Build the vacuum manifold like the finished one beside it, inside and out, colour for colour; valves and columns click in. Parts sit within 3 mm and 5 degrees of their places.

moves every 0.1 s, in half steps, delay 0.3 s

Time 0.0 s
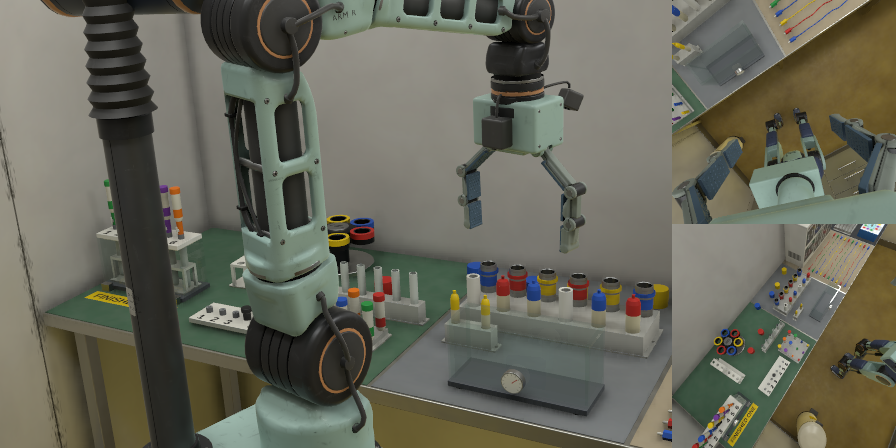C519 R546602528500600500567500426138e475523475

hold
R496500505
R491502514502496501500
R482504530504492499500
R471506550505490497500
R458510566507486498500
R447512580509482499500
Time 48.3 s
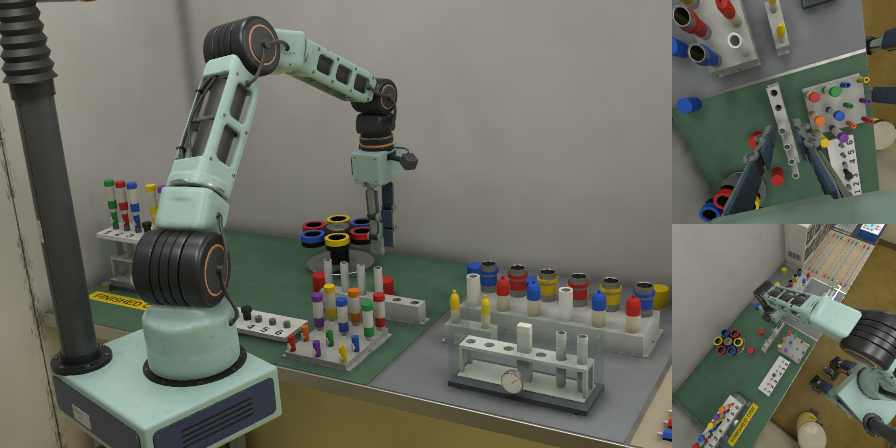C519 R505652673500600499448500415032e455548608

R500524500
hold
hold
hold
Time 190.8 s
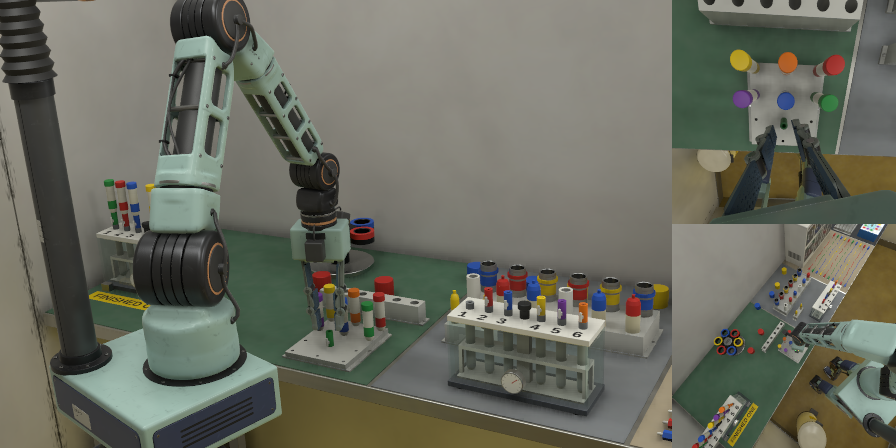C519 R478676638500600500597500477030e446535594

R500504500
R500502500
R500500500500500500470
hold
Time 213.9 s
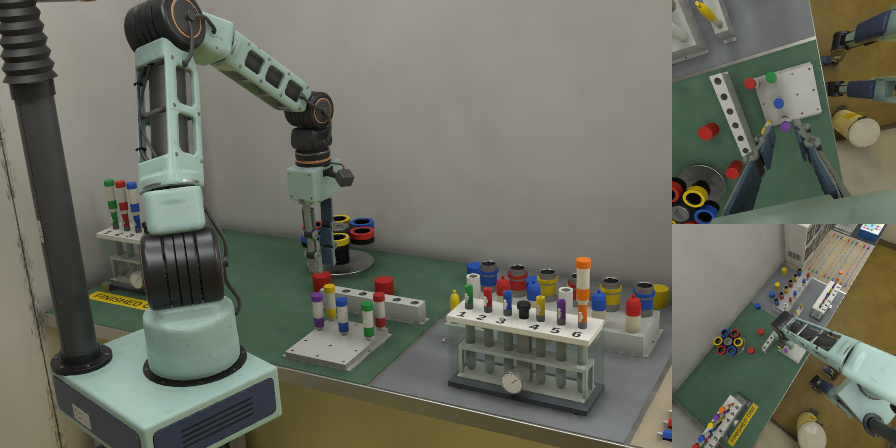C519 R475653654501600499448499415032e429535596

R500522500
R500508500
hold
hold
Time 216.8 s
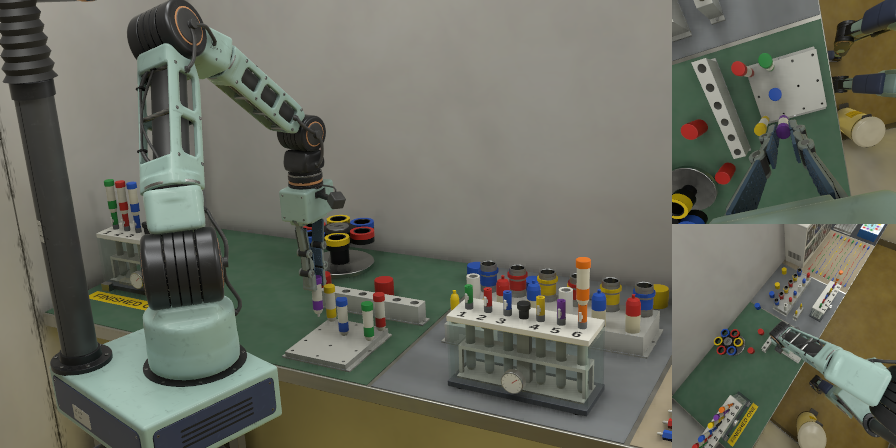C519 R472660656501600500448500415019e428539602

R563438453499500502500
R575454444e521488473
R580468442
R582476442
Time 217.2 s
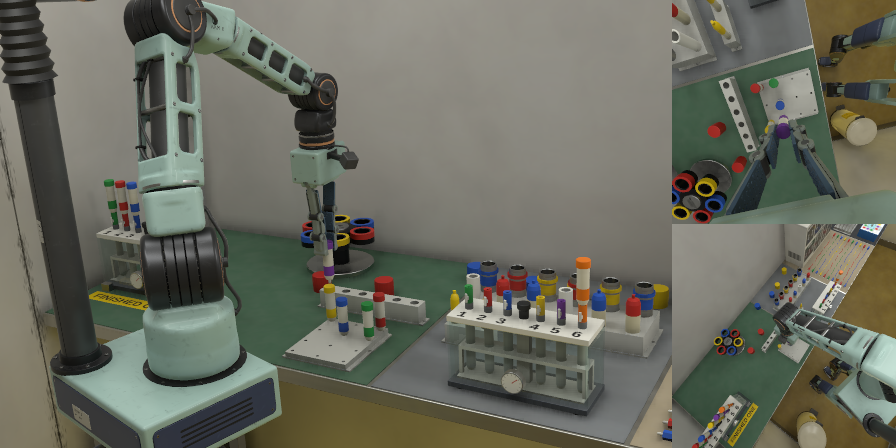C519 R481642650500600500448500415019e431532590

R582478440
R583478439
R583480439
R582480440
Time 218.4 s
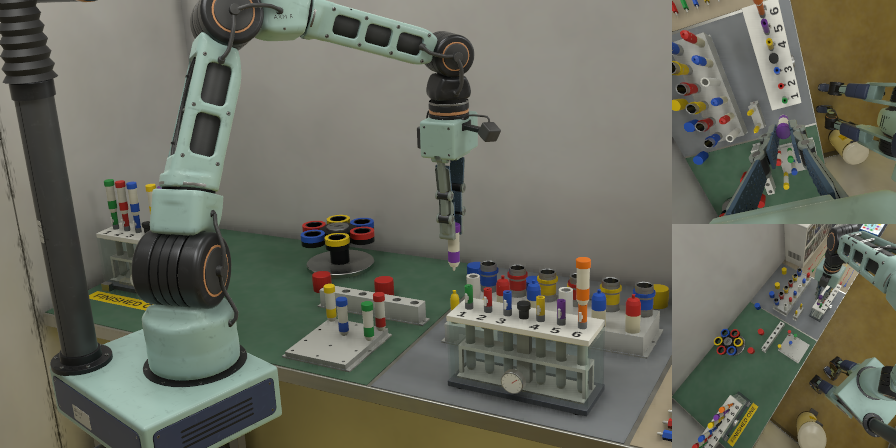C519 R536625610499600499448499415019e453533586

R583478439501502498500
R580480442
R569488449
R558498456
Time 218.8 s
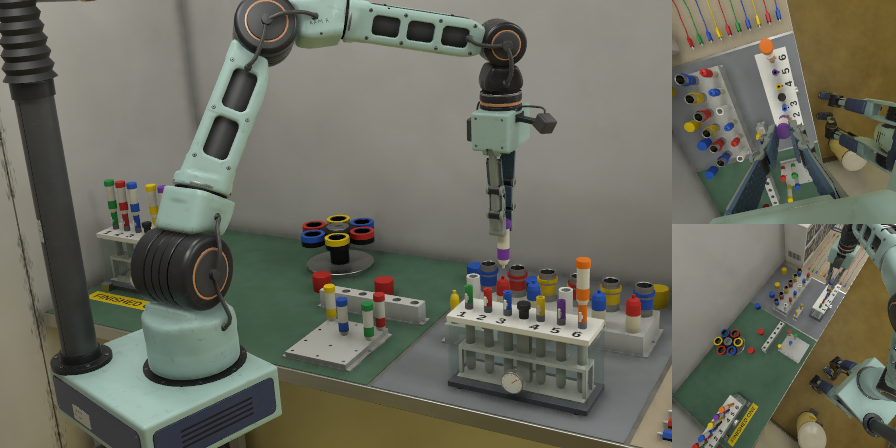C519 R555620597499600499448499415019e466538588

R544516468
R530534478
R516540490
R506534496
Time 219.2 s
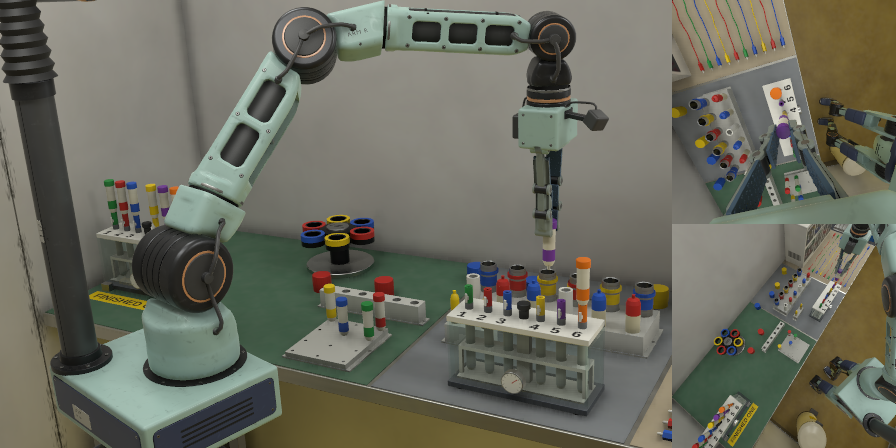C519 R569618586500600500447499415019e481545585

R500520500
R499508502
hold
R500500500
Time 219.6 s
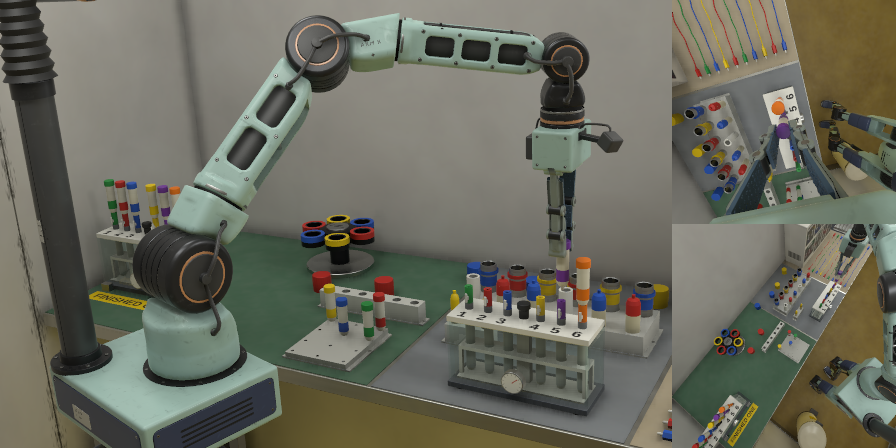C519 R573626584500600500447500415019e485548585

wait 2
R500506500
R497512501501500498500
R497516501
R497516501499500497500
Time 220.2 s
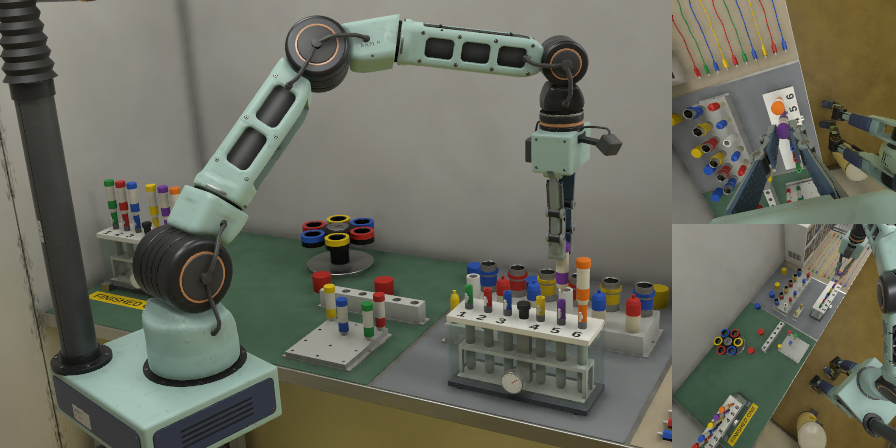C519 R572627584500600500447500415019e485548585

R500518500
R500520500
R500522500
R500524500
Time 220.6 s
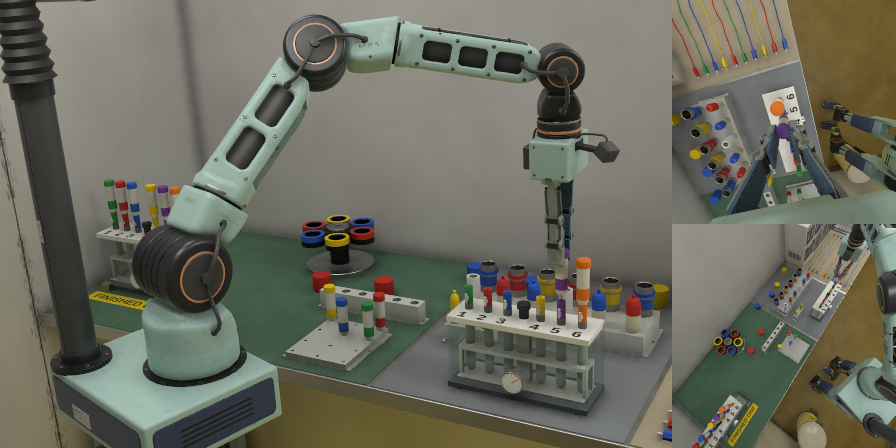C519 R572630585502600500447500415019e484548586

R501532498e505510510
R501542498e506514513
R500546500
R499550502
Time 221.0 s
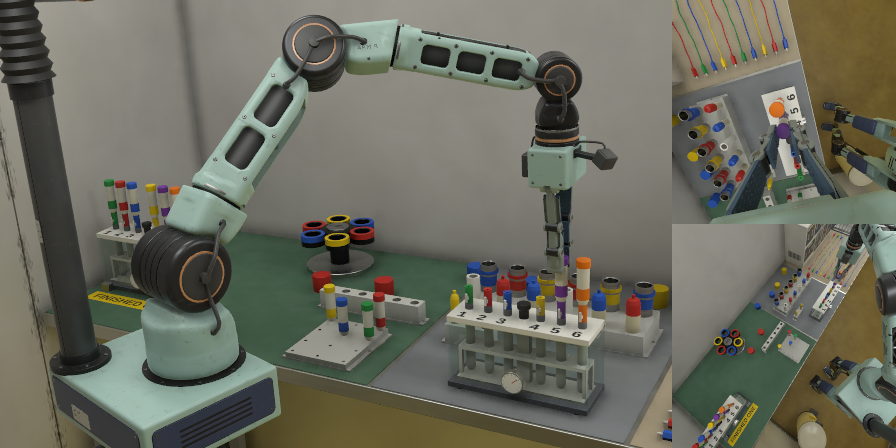C519 R572632585502600500447501415019e484548586

hold
hold
R498540499
hold
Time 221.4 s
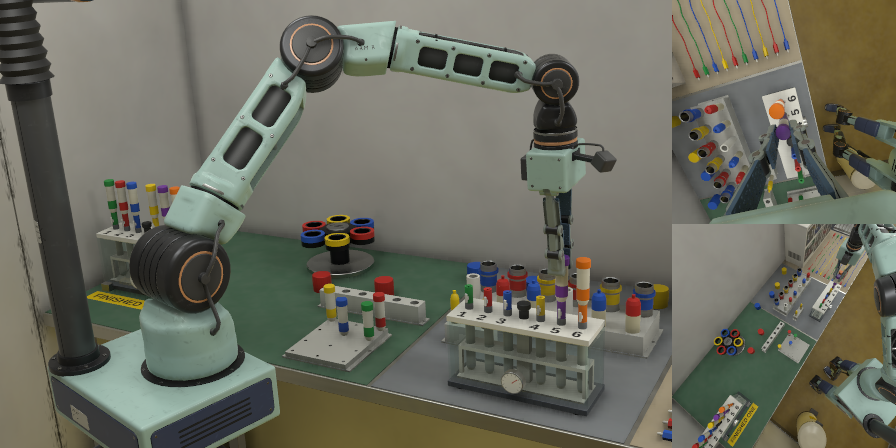C519 R572634584504600500448502415020e484549587

R499540502
hold
R499538502
R498526499
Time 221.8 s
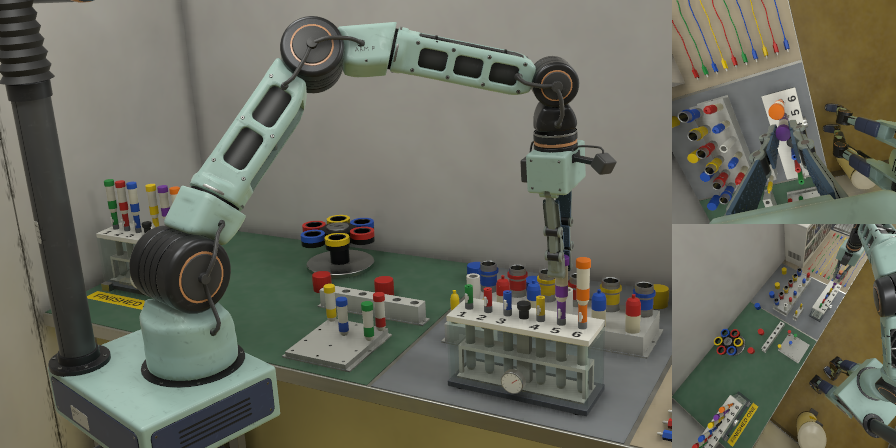C519 R572634584504600500448502415019e484549588

R498512499
R498502499
R498494499
R498492499
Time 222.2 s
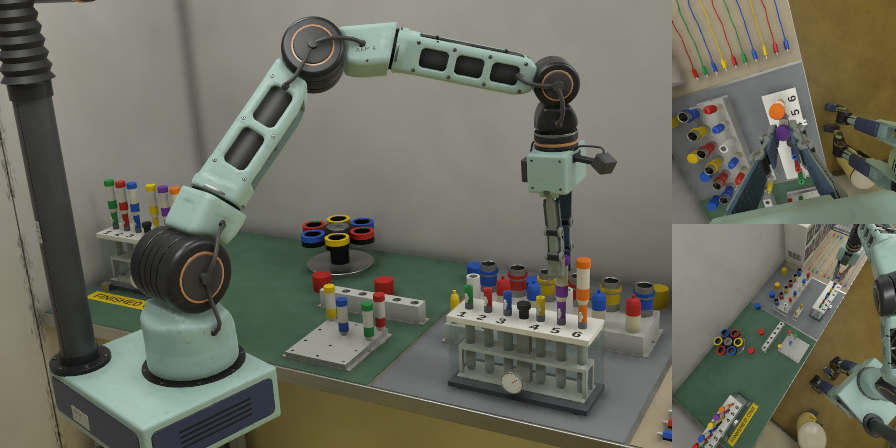C519 R572634585504600499448501415019e484549587

hold
R500496500
hold
hold
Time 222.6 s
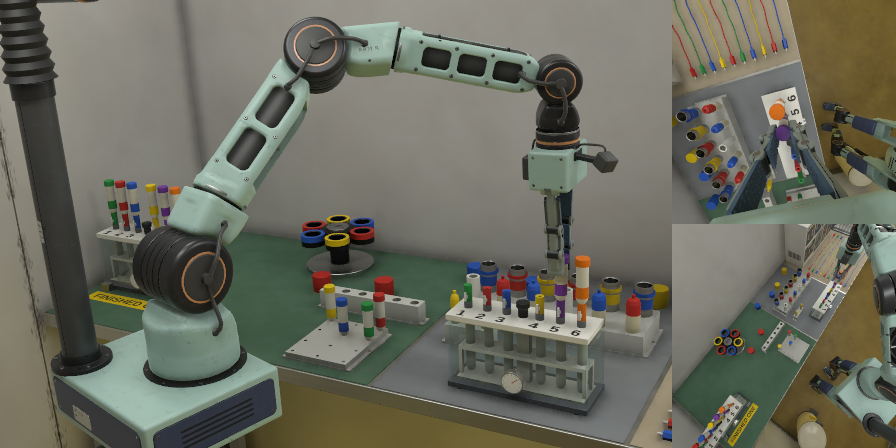C519 R572633585502600499447500415019e484549587

hold
R500502500
R500506500502500501513
hold
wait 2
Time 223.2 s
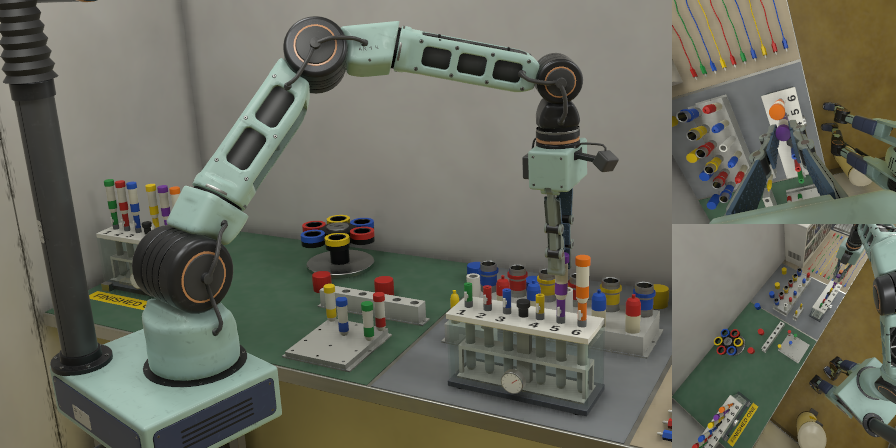C519 R572633585502600499447500415019e484549587

hold
hold
R500492500
R500480500
R498460499
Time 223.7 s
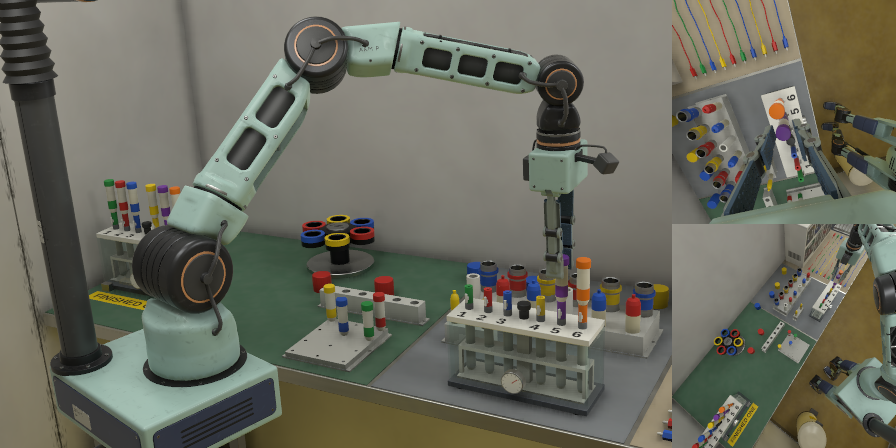C519 R572634585502600500447501415032e484549587

R497448503
R489452509
R479466519
R464486533
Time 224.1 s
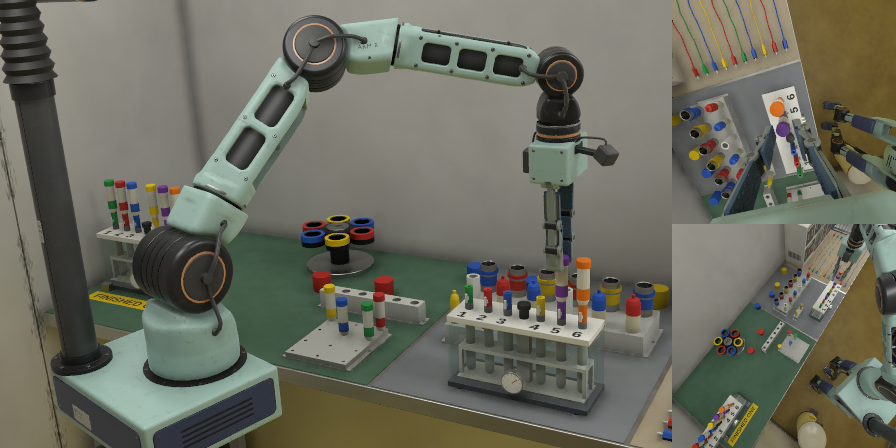C519 R572629585502600500447501415032e484548586

R450504545
R438520556499500502500
R429524563e443480521
R426526566
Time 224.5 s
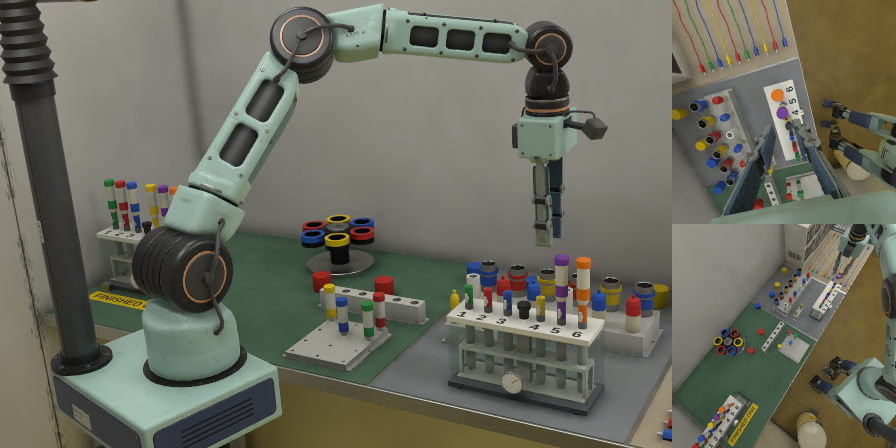C519 R567621589502600500447501415032e478544586

R423526568
R423526568
R424526566
R424526566
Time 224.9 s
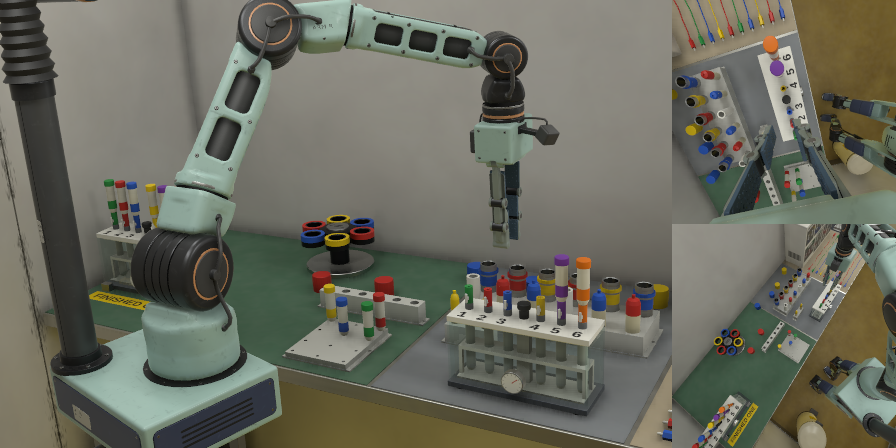C519 R552626602502600500447501415032e466539590

R424526566499500502500
R425526568
R425526568e462500515
R423526568e461502517
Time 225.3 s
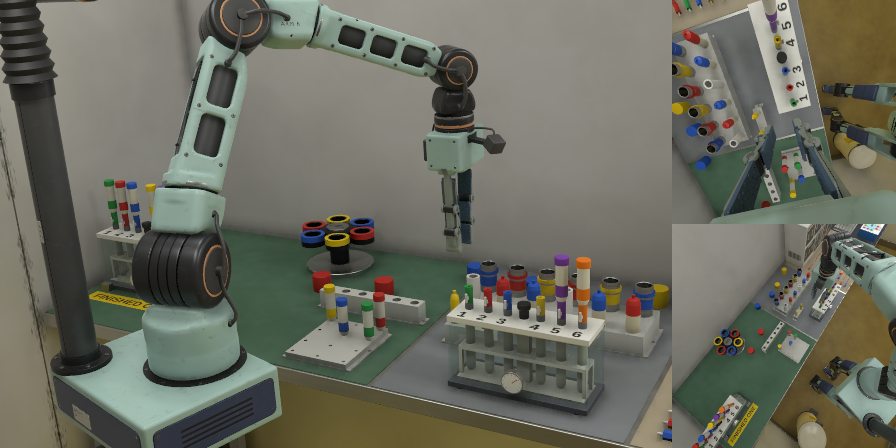C519 R535632616502600500447501415032e454535591

R424526566
R424528566
R425526568501498503500
R425526568
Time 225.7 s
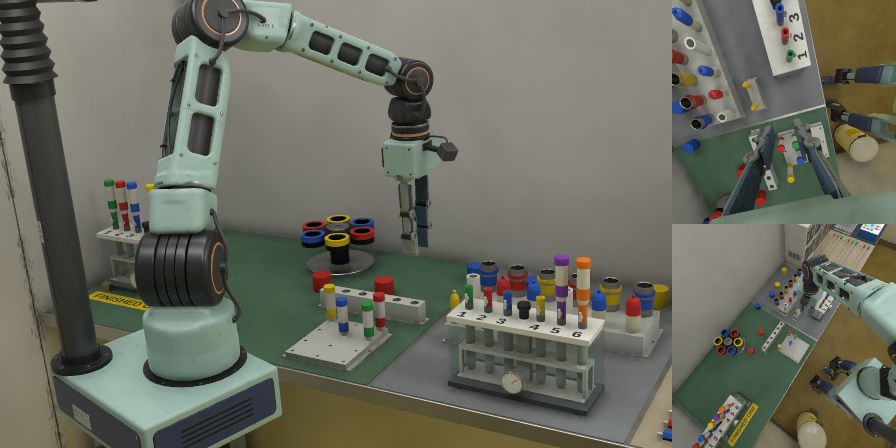C519 R518638631501600499447500415032e445535593

R425526568
R423526568500500500500
R427526565
R432530560e469520532
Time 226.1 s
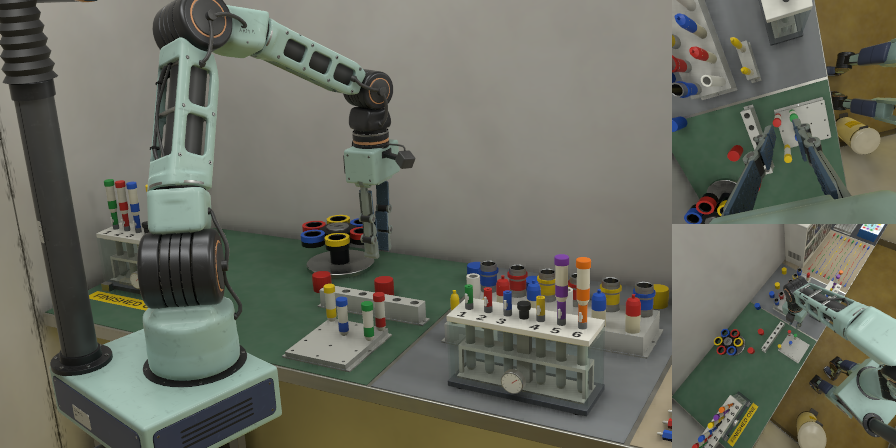C519 R503643644500600499448500415032e438536597

R444536551e473524531
R460548538e486524531
R476556522e495524530
R489552509
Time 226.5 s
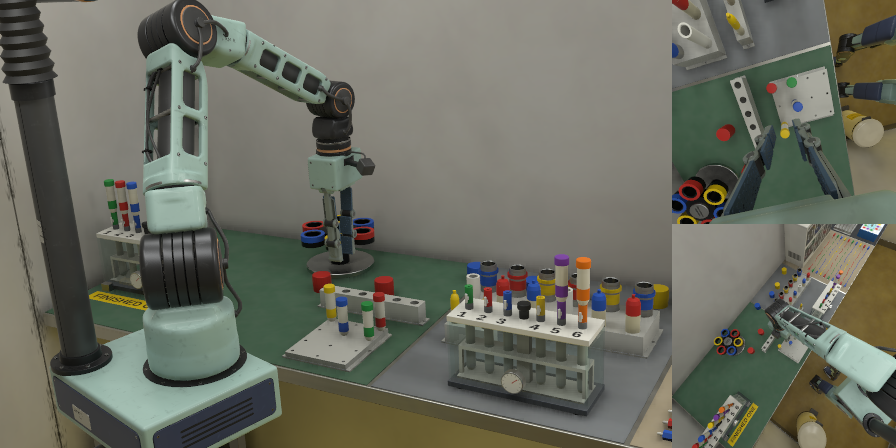C519 R485650660500600499448499415032e431540603

R497540503
R500520500
R500506500
R500500500
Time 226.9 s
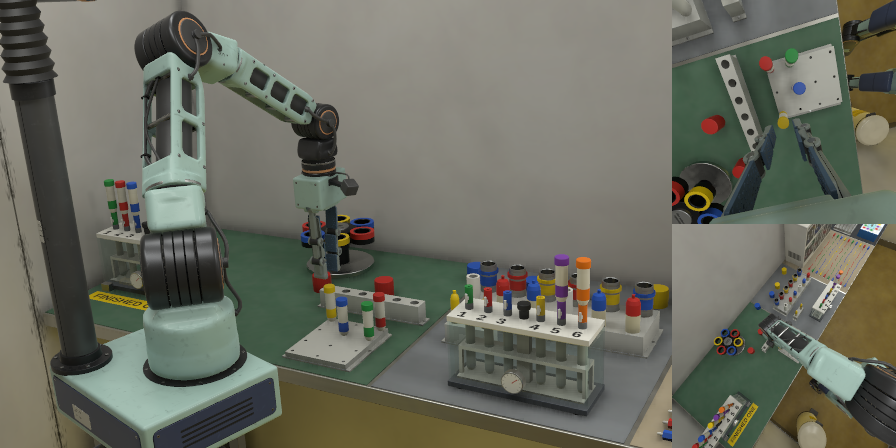C519 R478660666500600499448499415032e429545609

hold
hold
R500506500
R500512500
R500522500
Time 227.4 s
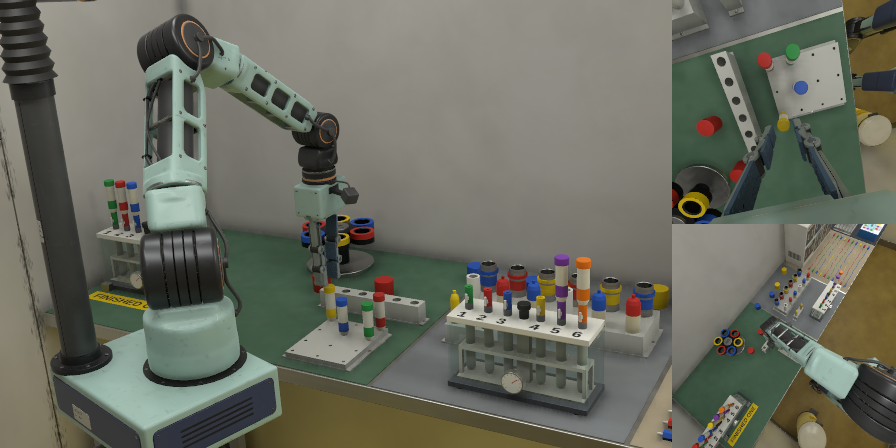C519 R478664666500600500448500415032e429546610

R500528500
R500528500
R500522500
R500512500
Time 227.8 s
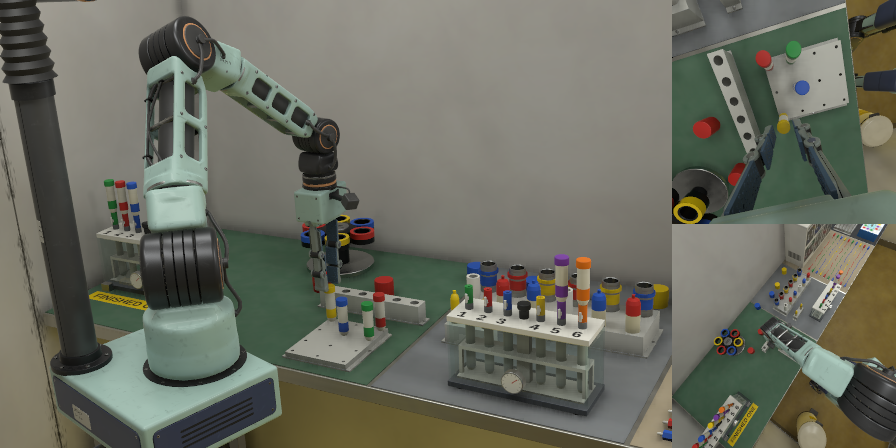C519 R478668666500600499448500415032e430547612

R500504500
hold
R500500500500500500468
hold
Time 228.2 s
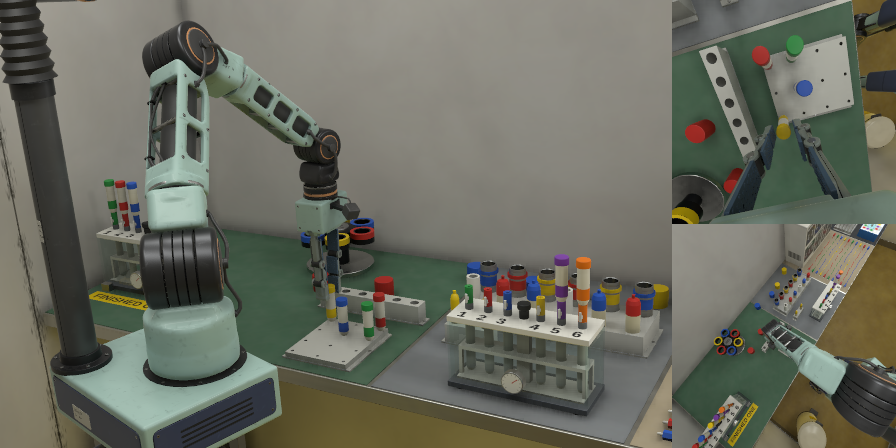C519 R478672666500600499448500415032e430549614

hold
hold
hold
hold
hold
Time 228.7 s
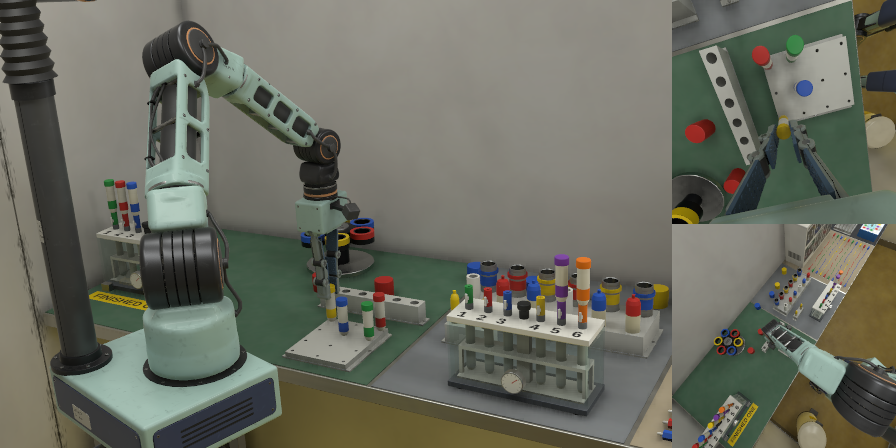C519 R478672666500600499448500415021e430549614

hold
R500490500
R500476500
R501456498
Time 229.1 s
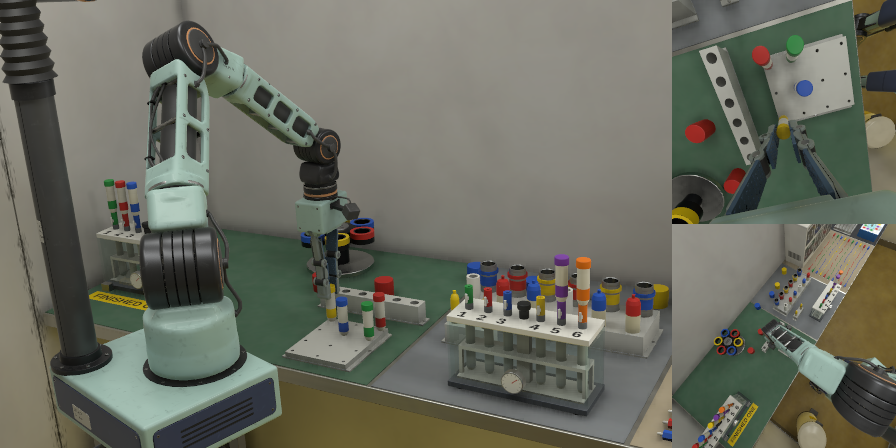C519 R478672666500600499448500415020e430549614

R501436496
R509418490
R521410481
R538416466
